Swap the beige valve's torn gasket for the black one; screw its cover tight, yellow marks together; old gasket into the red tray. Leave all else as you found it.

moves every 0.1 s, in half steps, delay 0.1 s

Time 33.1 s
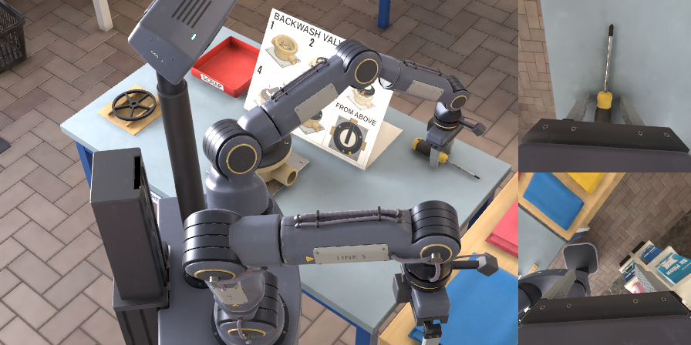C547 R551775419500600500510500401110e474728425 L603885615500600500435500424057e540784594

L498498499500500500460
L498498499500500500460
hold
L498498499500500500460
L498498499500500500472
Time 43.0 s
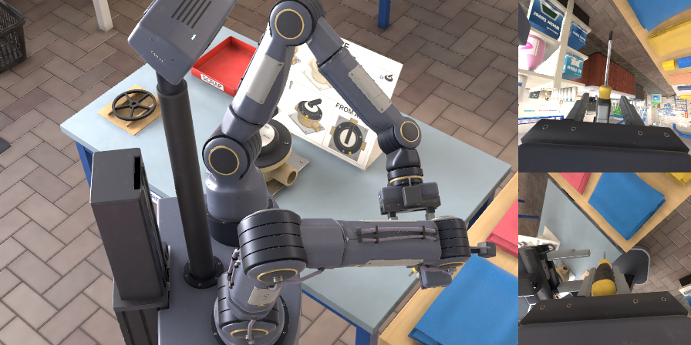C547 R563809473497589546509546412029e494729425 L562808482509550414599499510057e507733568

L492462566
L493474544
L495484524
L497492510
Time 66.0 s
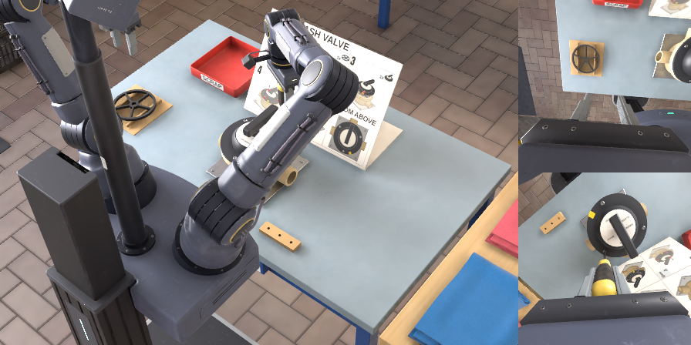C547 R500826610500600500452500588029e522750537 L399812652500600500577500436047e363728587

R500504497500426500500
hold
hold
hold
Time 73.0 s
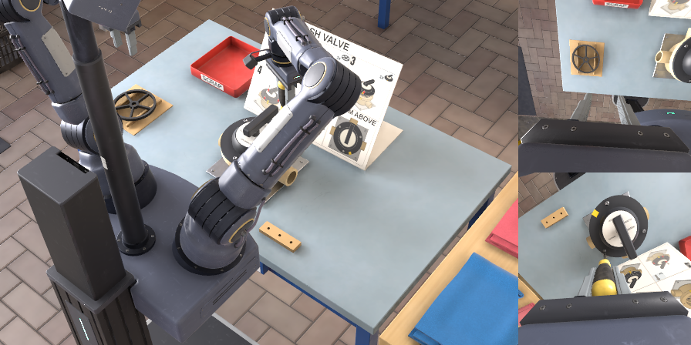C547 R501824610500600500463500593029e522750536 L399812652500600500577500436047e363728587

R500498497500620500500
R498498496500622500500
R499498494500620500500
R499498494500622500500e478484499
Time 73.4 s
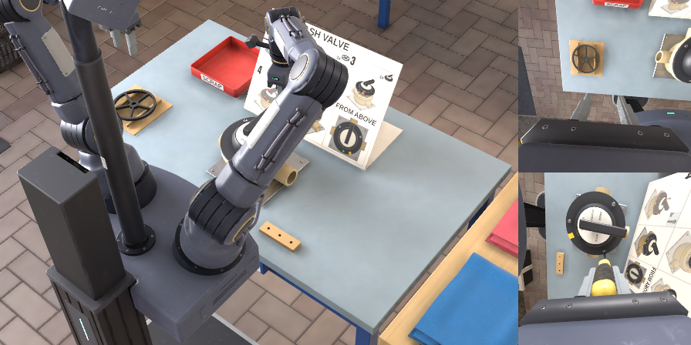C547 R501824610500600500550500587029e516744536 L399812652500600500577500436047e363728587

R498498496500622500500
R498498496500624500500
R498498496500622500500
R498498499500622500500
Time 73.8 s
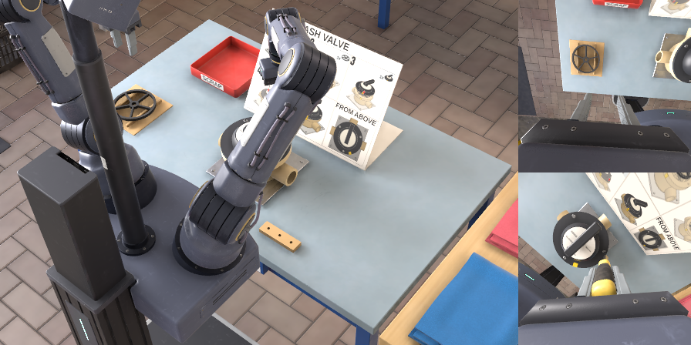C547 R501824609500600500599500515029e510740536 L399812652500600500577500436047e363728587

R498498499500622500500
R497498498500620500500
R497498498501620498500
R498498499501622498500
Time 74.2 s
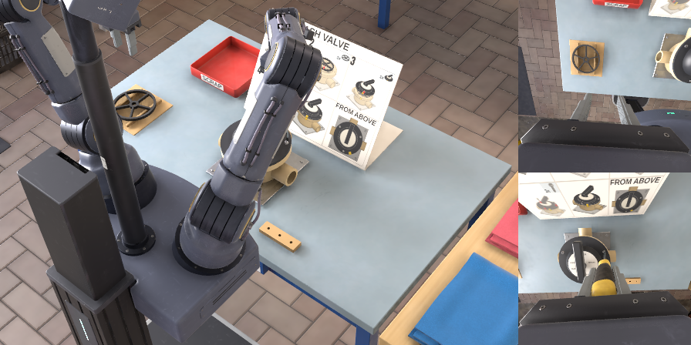C547 R500824609500600499580500441029e504737537 L399812652500600500577500436047e363728587

R498498499500622500500e479492505
R500498500500622500500
R500498500500624500500
R500498500501622498500
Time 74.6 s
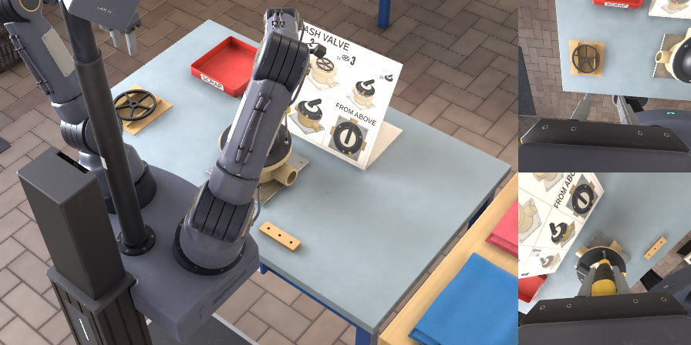C547 R500824609500600499493499400029e499735538 L399812652500600500577500436047e363728587

R498498499501612498500
R500498497500572500500
hold
R501498498500504500500
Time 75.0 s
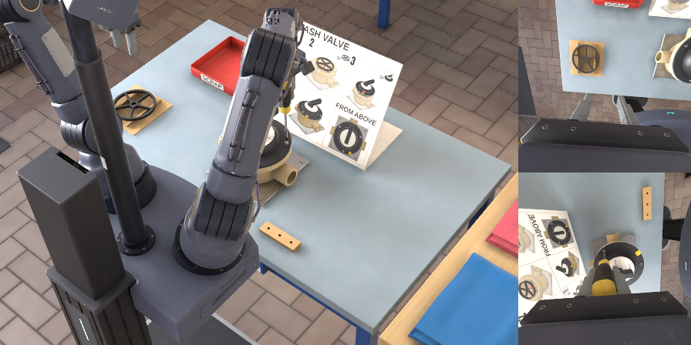C547 R500824610500600499427500432029e493733539 L399812652500600500577500436047e363728587

hold
hold
R500502497
R498506496
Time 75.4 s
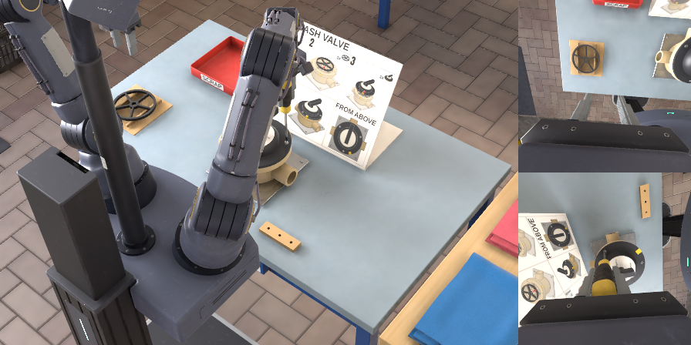C547 R500824610500600499426500433029e493733539 L399812652500600500577500436047e363728587

R500508497
R500508497500492500500
R501506496500450500500
R499504494500406500500
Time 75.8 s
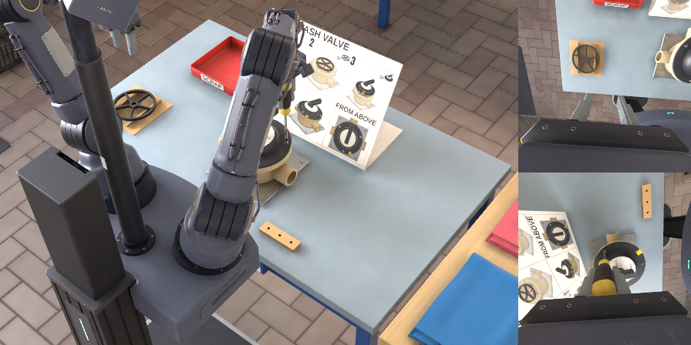C547 R500826610500600500430500429029e494733540 L399812652500600500577500436047e363728587

R500504493500382500500
R502504494500376500500e537512493
R502504494500376500500
R504504495500376500500
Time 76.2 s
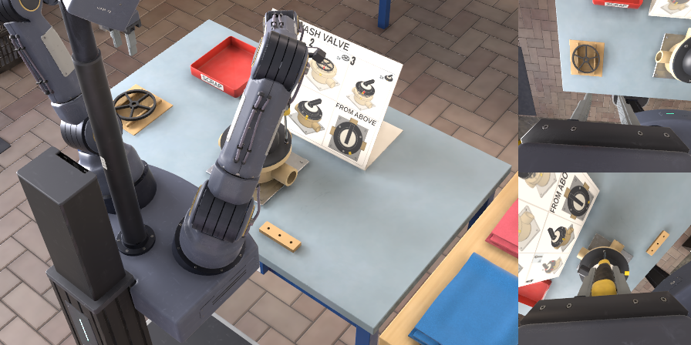C547 R500826610500600500494500400029e499735538 L399812652500600500577500436047e363728587

R502504497498376499500
R502504497498378499500
R504504495500376500500
R504504495501376498500
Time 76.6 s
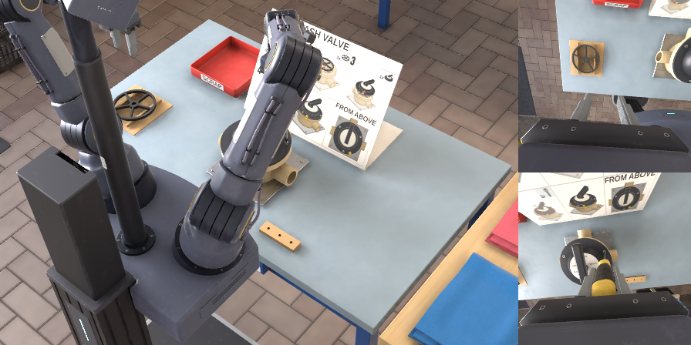C547 R500826609500600500582500443029e505737537 L399812652500600500577500436047e363728587

R502504497501378498500
R504504498501378498500e533522499
R504504498500376500500
R504504498501374498500
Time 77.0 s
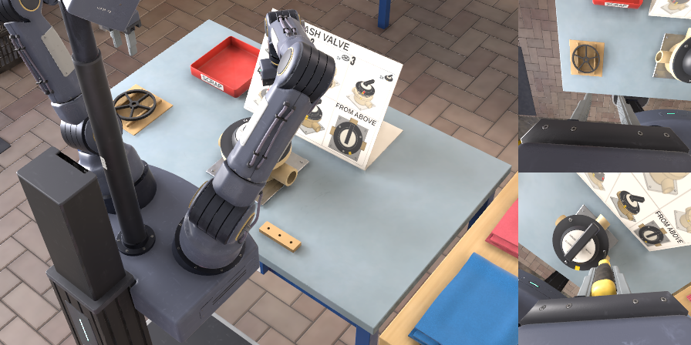C547 R500826609499600500596501527029e511741536 L399812652500600500577500436047e363728587

R503504500501376498500
R503504500501376498500
R502502501501374498500
R500502500501378498500e530528502
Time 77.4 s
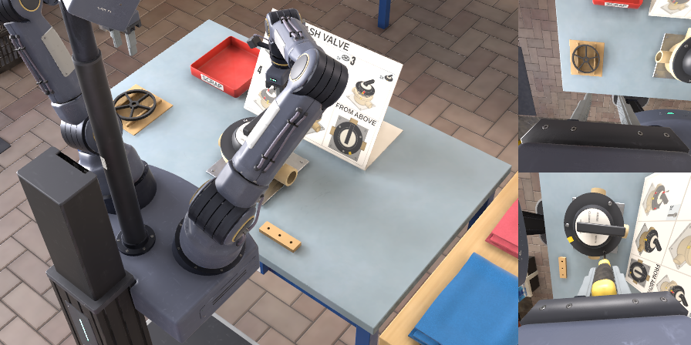C547 R501826610499600500539501592029e517745536 L399812652500600500577500436047e363728587

R500502500501376498500
R500502500502376501500
R500502500502376501500
R498502499502386501500
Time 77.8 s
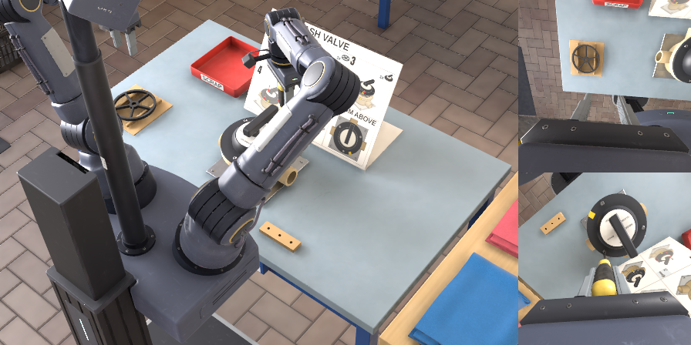C547 R501826610500600500451500587029e523750537 L399812652500600500577500436047e363728587

R498502499501428498500
R500502497501472498500
hold
hold
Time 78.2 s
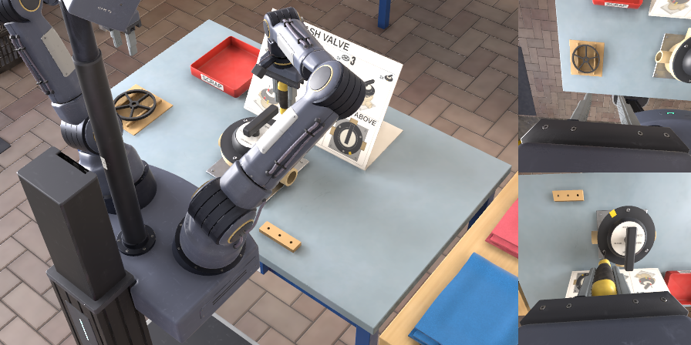C547 R500826610500600500419500559029e525753537 L399812652500600500577500436047e363728587

R501494498500500500500
R501488498500508500500
R501488498500550500500e492490497
R500494497500594500500e485482497
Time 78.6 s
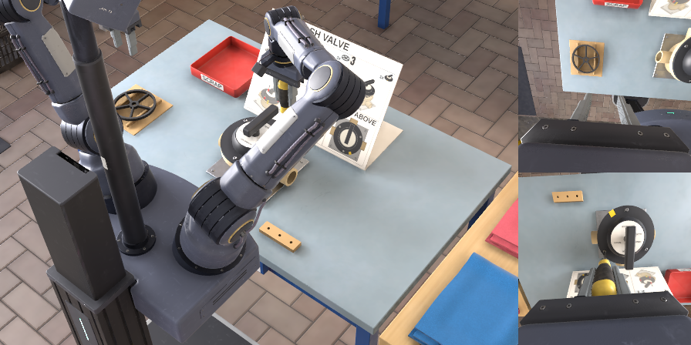C547 R501824610500600500423500564029e525753537 L399812652500600500577500436047e363728587

R500496497500616500500
R501498496501622498500
R501498496501622498500
R499498494500622500500
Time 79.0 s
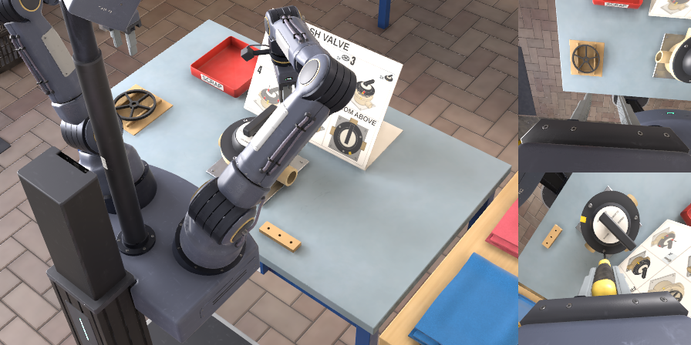C547 R501824610500600500496500600029e521748536 L399812652500600500577500436047e363728587

R498498496500624500500
R498498496500620500500e478482499
R498498496500620500500
R501498496500622500500
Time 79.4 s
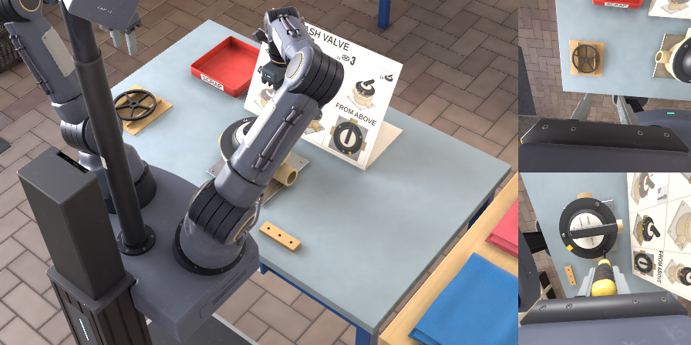C547 R500824610500600500568500573029e515743536 L399812652500600500577500436047e363728587

R498498496500622500500
R498498496500620500500
R497498498500622500500
R498498499500624500500
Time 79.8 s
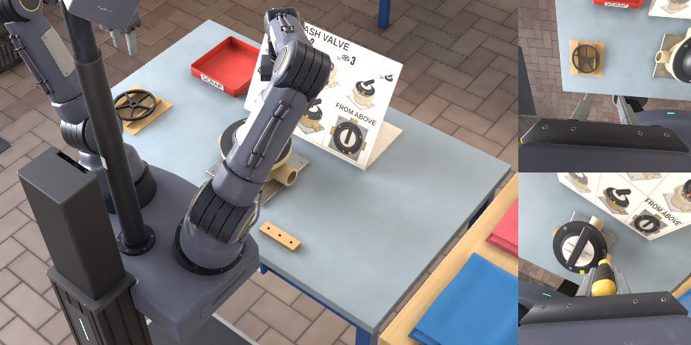C547 R500824609500600500600500494029e509739536 L399812652500600500577500436047e363728587

R498498499500624500500e478490504
R498498499501624498500
R497498498501624498500
R497498498500622500500
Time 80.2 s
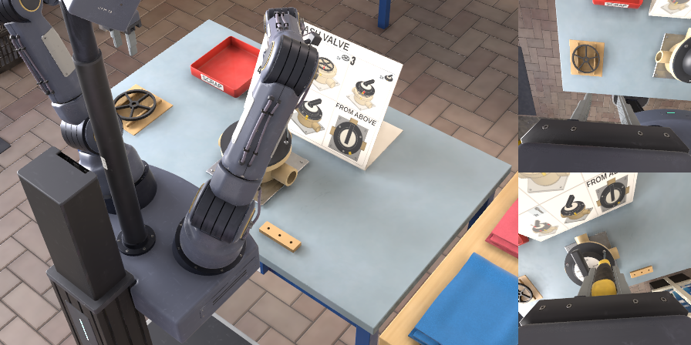C547 R500824609500600500547499412029e503737537 L399812652500600500577500436047e363728587

R498498499500620500500
R500498500501622498500
R500498500501622498500
R500498500500616500500e481494506
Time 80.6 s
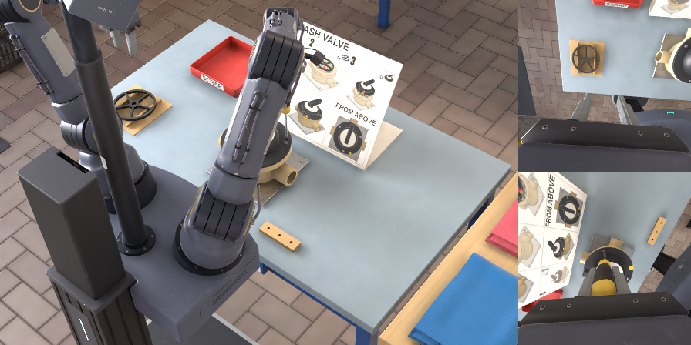C547 R500824610500600499462500408029e497734538 L399812652500600500577500436047e363728587

R501498498500574500500
R501498498500528500500
R500498497
hold
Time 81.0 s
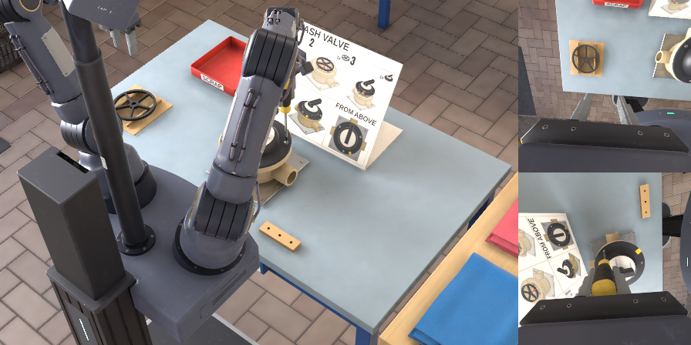C547 R500824610500600499426499433029e494733539 L399812652500600500577500436047e363728587

hold
R500502497
R500504497
R500508497
R500510497500492500500
R501508496500452500500
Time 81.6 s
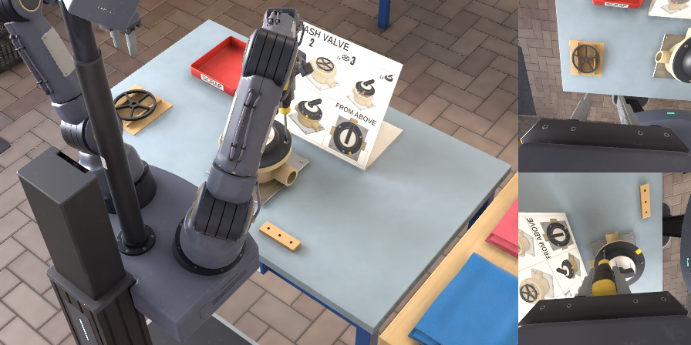C547 R500825610500600499426499433029e494733539 L399812652500600500577500436047e363728587

R499504494500406500500
R500504493500382500500
R502504494499378502500
R502504494499376502500
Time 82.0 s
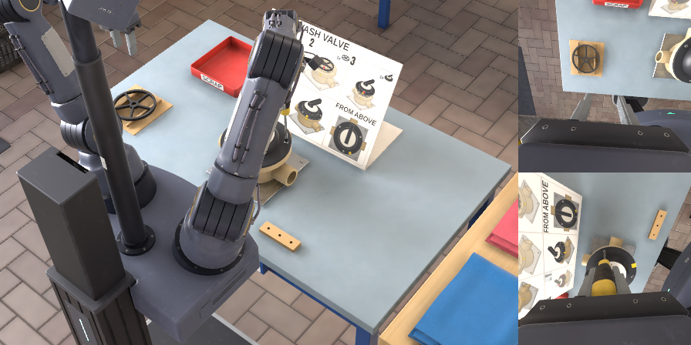C547 R500826610501600500473500404029e498734538 L399812652500600500577500436047e363728587

R502504494500374500500
R502504494500378500500
R504504495498376499500e534518497
R502504497498376499500
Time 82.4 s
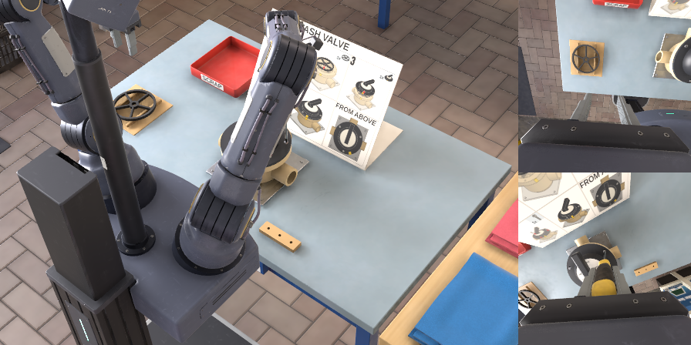C547 R500826609500600501558501418029e504736537 L399812652500600500577500436047e363728587

R502504497500374500500
R502504497500376500500
R502504497500376500500
R502504497500378500500
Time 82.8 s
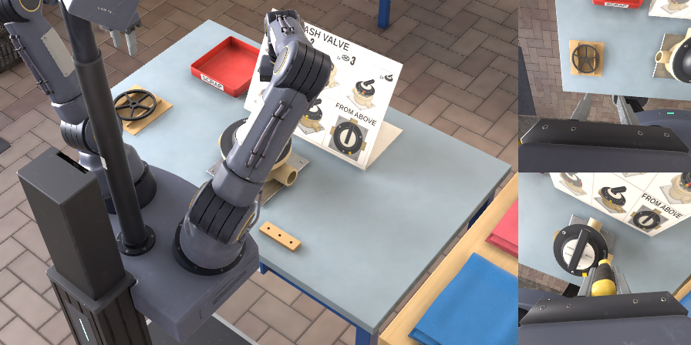C547 R500826609500600500600500495029e510740536 L399812652500600500577500436047e363728587

R503504500500376500500
R503504500501378498500e533526502
R501502498501376498500
R501502498500376500500
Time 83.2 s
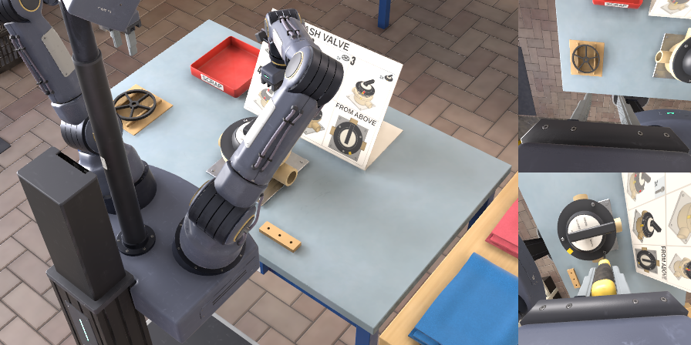C547 R500826609500600500567500574029e516744536 L399812652500600500577500436047e363728587

R502502501500376500500
R500502500500378500500
R500502500502376501500
R498502499502376501500e532532504
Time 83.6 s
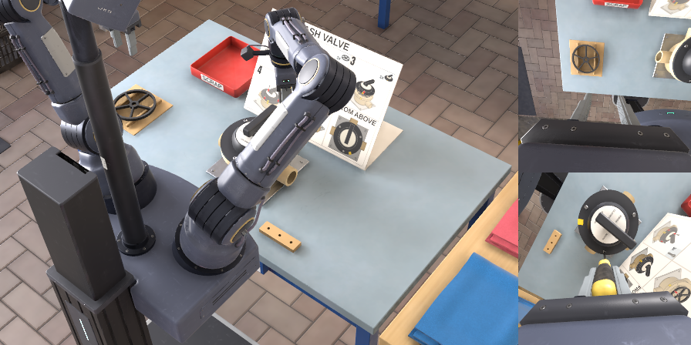C547 R501826610500600500484500599029e521749537 L399812652500600500577500436047e363728587

R498502499500386500500
R498502499500428500500
hold
hold
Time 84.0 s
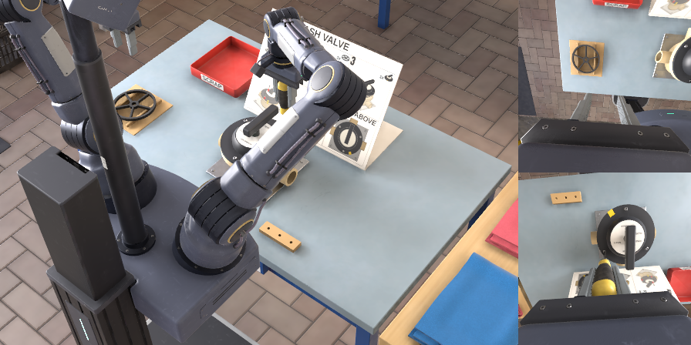C547 R500826610500600500420500561029e526754537 L399812652500600500577500436047e363728587

hold
R500498497
R500494497
R496486495500510500500
R494482491500526500500
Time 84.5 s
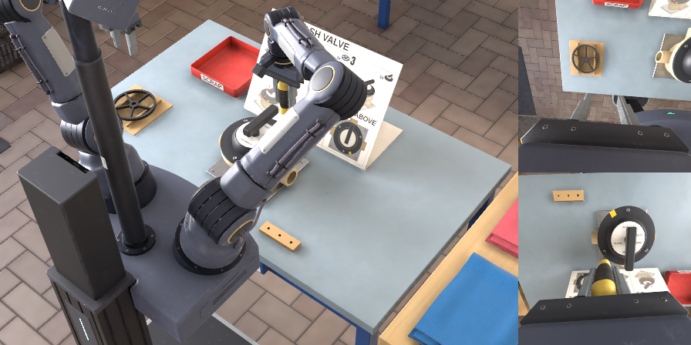C547 R500825610500600500420500560029e526754537 L399812652500600500577500436047e363728587

R489482485501550498500
R485486479501572498500
R482490474500588500500
R478492472500598500500e475470480
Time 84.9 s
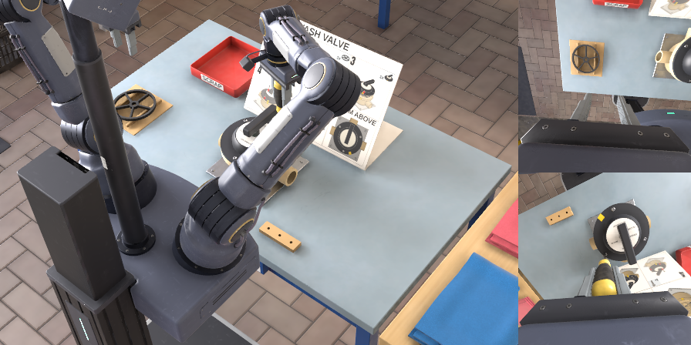C547 R498822608501600500444500583029e523749534 L399812652500600500577500436047e363728587

R478492472500602500500
R478492472500602500500
R478492469500604500500
R478492469500602500500
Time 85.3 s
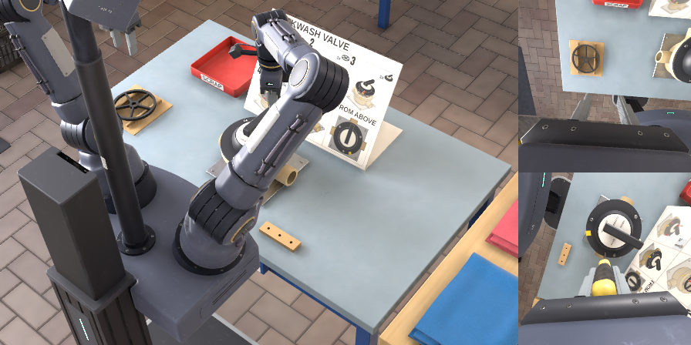C547 R493821601500600500524500597029e516742530 L399812652500600500577500436047e363728587

R478492472500602500500
R477492474500602500500
R474494478500602500500
R470496483500604500500
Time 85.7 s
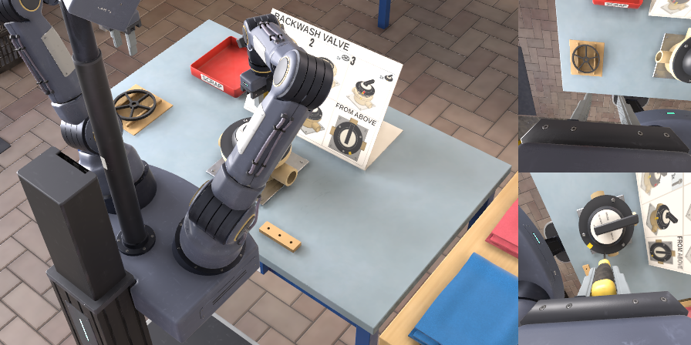C547 R489819596500600500584500555029e509736525 L399812652500600500577500436047e363728587

R469498492500602500500e478490504
R468500496500602500500
R466504500500602500500
R464504501500602500500
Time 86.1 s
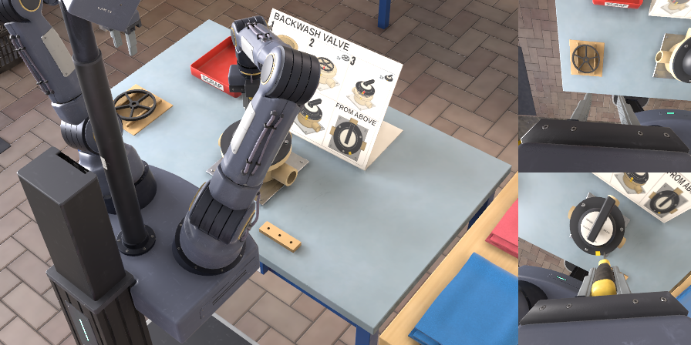C547 R482820595500600499598500482029e503733525 L399812652500600500577500436047e363728587

R465502504500600500500
R465502504500602500500
R465502504500602500500
R466502505500602500500
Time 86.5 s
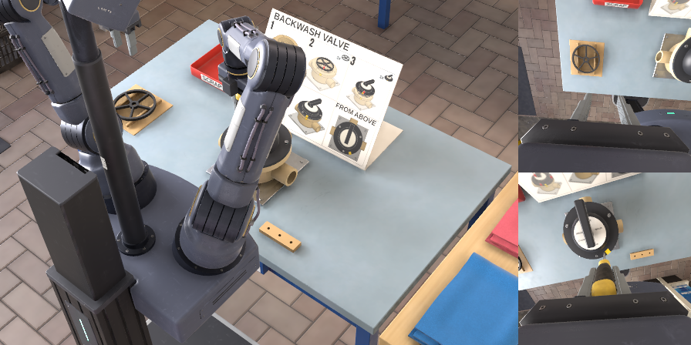C547 R475821596500600499560499420029e497731528 L399812652500600500577500436047e363728587

R469504505501600498500
R470506503501600498500
R476510502502598501500e480496510
R484512501502586501500
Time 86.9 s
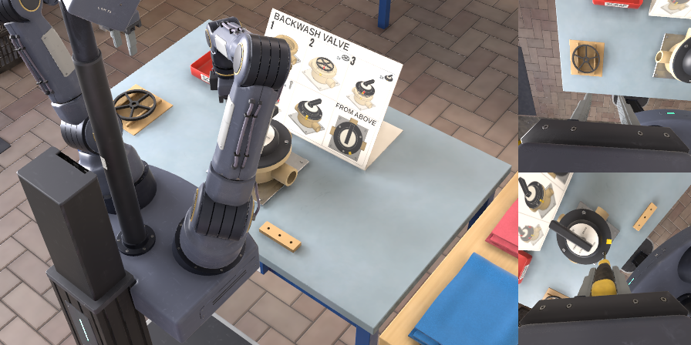C547 R468822597500600499491499400029e491729530 L399812652500600500577500436047e363728587

R494512498500564500500
R497510498500544500500
R500504497500522500500
R500500497
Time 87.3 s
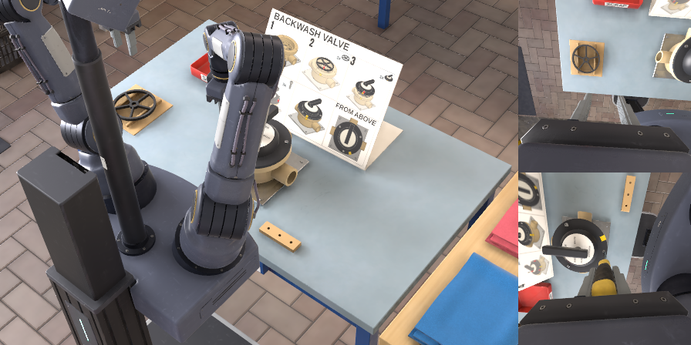C547 R467825598499600499450499413029e488729532 L399812652500600500577500436047e363728587

hold
hold
R501502498
R503506500
R503510500
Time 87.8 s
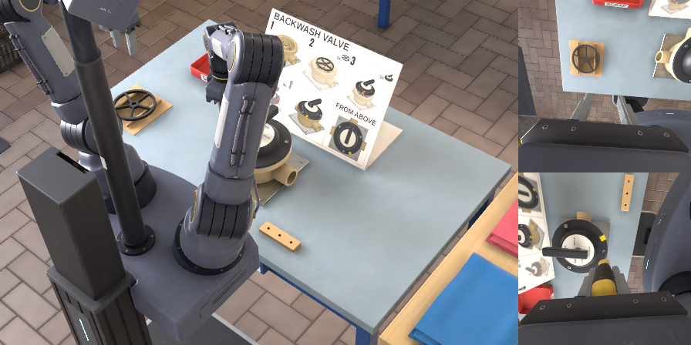C547 R467825598499600499450499413029e488729532 L399812652500600500577500436047e363728587

R501512498500492500500
R501506496500450500500
R499506494502406501500
R500506493502382501500
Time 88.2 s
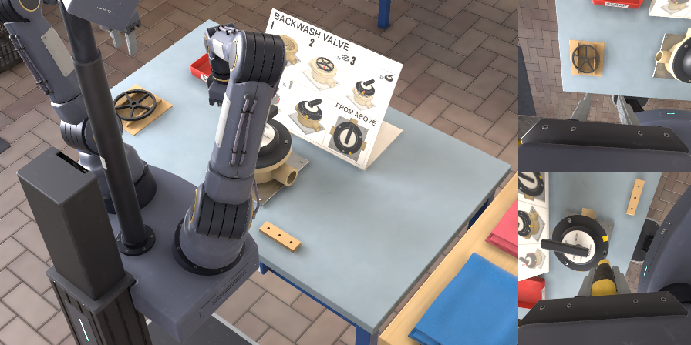C547 R467826598500600499472499404029e489729534 L399812652500600500577500436047e363728587

R502506494500378500500
R502506494500374500500e534516507
R504506495500378500500
R504506495500378500500
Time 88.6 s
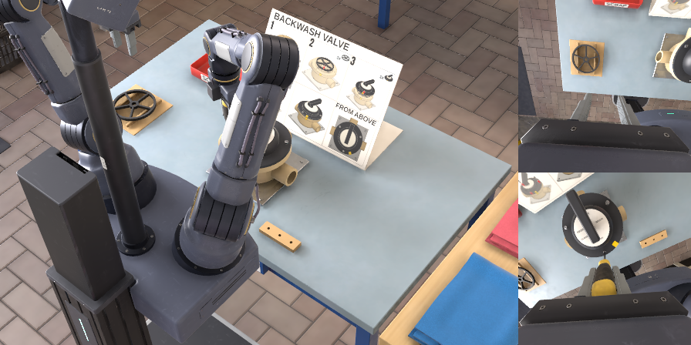C547 R467826598500600500547500412029e495731534 L398812652500600500577500436047e363728587

R504504495498378499500
R504502495500376497500
R505502496500374497500e535520510
R505502496501374498500
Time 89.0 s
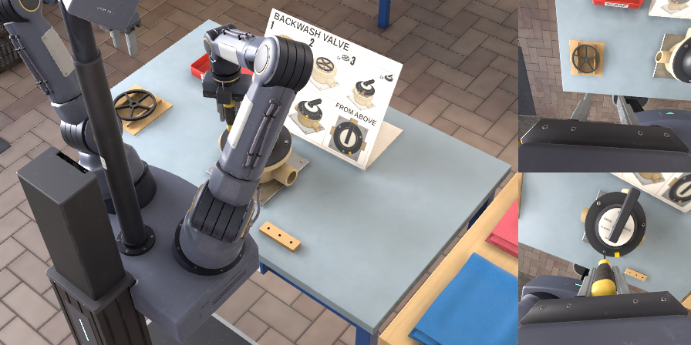C547 R467827597500600500600500492029e501734535 L399812652500600500577500436047e363728587

R507502497501376498500
R506502499501376498500
R504502501501378496500
R503502500502376497500e533528516
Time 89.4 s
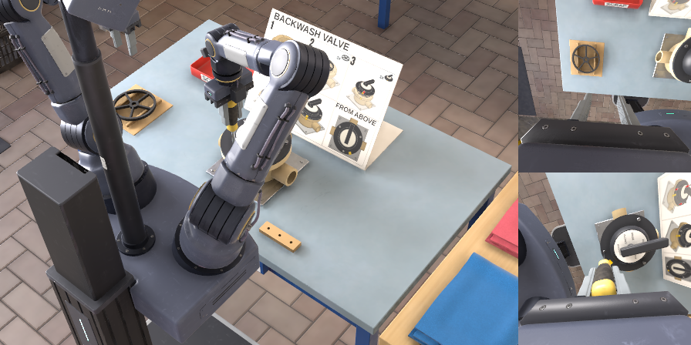C547 R468826597499600500576501565029e508739537 L399812652500600500577500436047e363728587

R503502500502378497500
R503502500501380498500
R502502501501376498500
R502502501503378500500e533538516
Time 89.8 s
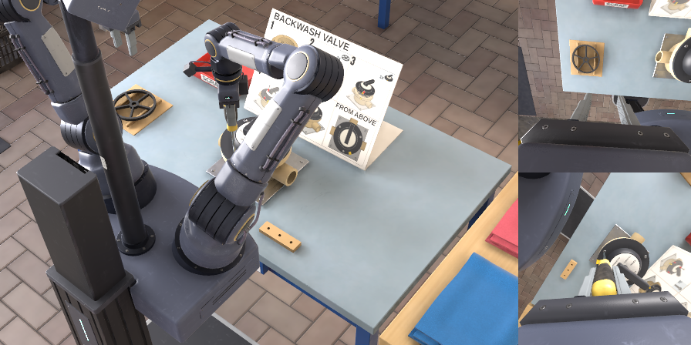C547 R468826598500600499486500599029e515745540 L399812652500600500577500436047e363728587

R500502500503374500500
R500502500503378500500
R498502499503384500500e529540518
R498502499503428500500
